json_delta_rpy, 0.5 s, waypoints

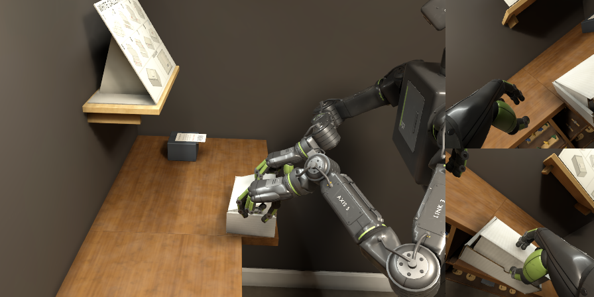R 439 -68 906, 20 -1 -98, 98 -3 20, 46, tips 14 19 124, 24 79 125, 6 81 125, -10 41 62, -21 40 57. L 478 162 949, 23 -11 -97, -97 9 -24, 33, tips 15 -23 124, 24 -71 125, 7 -71 125, -10 -40 66, -21 -39 59. Base. Camera 462 1174 1593, 9 -90 -42, -99 -11 3

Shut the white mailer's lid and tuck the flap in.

{"right": {"position": {"x": -5.9, "y": -0.5, "z": -18.3}, "rotation": {"roll": 0.3, "pitch": 17.1, "yaw": 0.1}, "thumb": {"thumb_x": 0.0, "thumb_y": -0.4, "thumb_z": 0.0}, "index": {"index_x": -0.1, "index_y": -1.3, "index_z": 0.0}, "middle": {"middle_x": -0.1, "middle_y": -0.5, "middle_z": 0.1}, "ring": {"ring_x": 0.0, "ring_y": 0.1, "ring_z": -0.2}, "little": {"little_x": 0.2, "little_y": 0.0, "little_z": 0.0}}, "left": {"position": {"x": -0.5, "y": 0.1, "z": 0.2}, "thumb": {"thumb_x": 0.0, "thumb_y": -0.1, "thumb_z": 0.0}, "middle": {"middle_x": 0.0, "middle_y": 0.2, "middle_z": 0.0}, "ring": {"ring_x": 0.0, "ring_y": 0.1, "ring_z": 0.0}, "little": {"little_x": 0.2, "little_y": 0.0, "little_z": 0.0}}, "base": {"forward": 0.1, "left": 0.0, "turn_left": 0.0}}
